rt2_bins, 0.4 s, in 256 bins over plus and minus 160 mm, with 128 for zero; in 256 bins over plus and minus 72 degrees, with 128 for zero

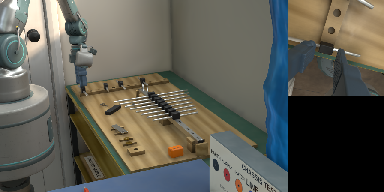R 325 275 72, 2 -9 -100, 16 -98 9, 37. Base. Camera 177 -1748 707, 19 92 -33, 97 -22 -5

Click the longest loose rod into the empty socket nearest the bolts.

0 128 127 128 128 128 128 150 128 128 128
